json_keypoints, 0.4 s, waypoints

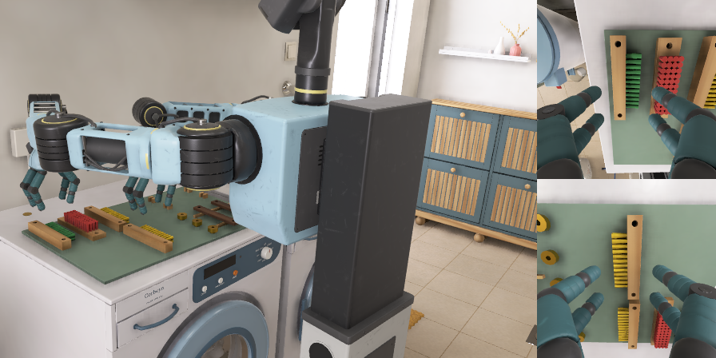R 454 91 957, 0 -1 -100, -10 99 -1, 57, tips 19 -36 131, 19 37 131, -19 37 131, -19 -36 131. L 611 266 957, 0 0 -100, 8 -100 0, 56, tips 18 36 131, 19 -36 131, -19 -36 131, -19 36 131. Base. Camera -577 759 1420, 66 -69 -30, -71 -70 6
{"right": {"points": [454.3, 91.5, 1077.4, 458.0, 52.3, 957.7, 450.0, 129.0, 957.2], "thumb": [18.6, -36.4, 130.5], "index": [18.6, 37.0, 131.0], "middle": [-18.6, 36.6, 130.8], "ring": [-18.6, -36.5, 130.8]}, "left": {"points": [611.5, 265.8, 1077.2, 614.2, 228.0, 957.2, 608.0, 303.4, 957.1], "thumb": [18.3, 36.1, 131.1], "index": [18.6, -35.8, 131.0], "middle": [-18.6, -35.8, 130.7], "ring": [-18.6, 35.7, 131.0]}, "base": [0.0, 0.0, 0.000]}

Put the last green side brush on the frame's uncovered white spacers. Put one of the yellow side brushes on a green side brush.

{"right": {"points": [453.5, 91.2, 995.5, 457.5, 51.8, 875.8, 448.8, 129.0, 875.3], "thumb": [18.6, -36.1, 130.5], "index": [18.6, 37.1, 131.0], "middle": [-18.6, 36.8, 130.8]}, "left": {"points": [611.6, 266.5, 998.0, 614.6, 228.1, 878.1, 607.8, 304.0, 877.9], "thumb": [18.3, 36.3, 131.1], "index": [18.6, -36.2, 131.0], "middle": [-18.6, -36.1, 130.7], "ring": [-18.6, 36.1, 131.0]}}
